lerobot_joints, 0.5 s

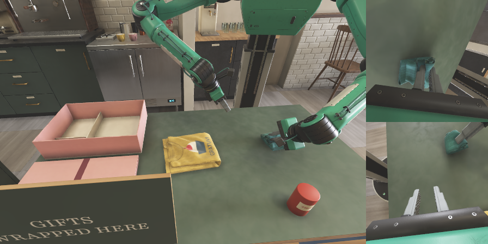R joints 66 56 -102 109 101 -46 -67, 441 -176 120, -17 55 -82, 96 29 -1, 30. L joints 55 15 -82 58 102 -86 -24, 521 26 45, -60 -31 -73, -65 -34 68, 10. Torso joints 735. Base. Camera 1126 -215 541, -77 -18 -61, -22 98 -2
{"right_j1.pos": 65.9, "right_j2.pos": 55.6, "right_j3.pos": -101.6, "right_j4.pos": 108.7, "right_j5.pos": 101.0, "right_j6.pos": -46.1, "right_j7.pos": -67.5, "right_grip.pos": 27, "left_j1.pos": 54.5, "left_j2.pos": 14.6, "left_j3.pos": -82.3, "left_j4.pos": 58.5, "left_j5.pos": 101.5, "left_j6.pos": -86.5, "left_j7.pos": -24.5, "left_grip.pos": 9, "t1.pos": 734.8, "forward.pos": 0.0, "left.pos": 0.0, "turn_left.pos": 0.0}

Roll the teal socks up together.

{"right_j1.pos": 65.9, "right_j2.pos": 55.6, "right_j3.pos": -101.6, "right_j4.pos": 108.6, "right_j5.pos": 101.1, "right_j6.pos": -46.1, "right_j7.pos": -67.5, "right_grip.pos": 27, "left_j1.pos": 54.0, "left_j2.pos": 12.7, "left_j3.pos": -81.2, "left_j4.pos": 52.6, "left_j5.pos": 103.8, "left_j6.pos": -89.1, "left_j7.pos": -28.0, "left_grip.pos": 8, "t1.pos": 734.8, "forward.pos": -0.1, "left.pos": 0.2, "turn_left.pos": 0.0}
